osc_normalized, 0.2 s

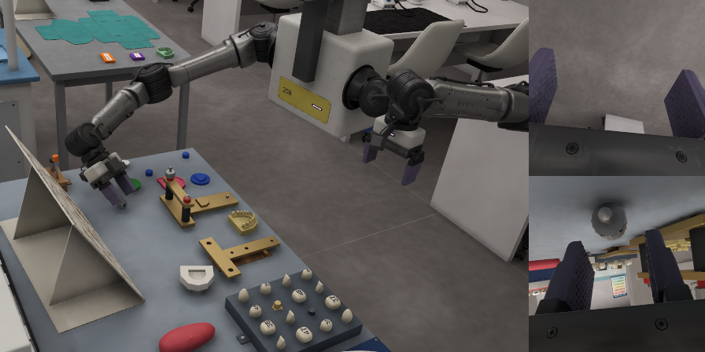R 626 -107 45, -27 66 -70, -92 -38 0, 46. L 333 473 346, 0 0 -100, 0 -100 0, 94. Base. Camera 1318 1039 948, -63 -58 -52, -73 67 13

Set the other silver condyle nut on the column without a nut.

[0.005, -0.001, -0.098, 0.005, -0.006, 0.021, 0.02, 0.000, 0.000, 0.000, 0.000, 0.000, 0.000, -1.00, 0.000, 0.000, 0.000]
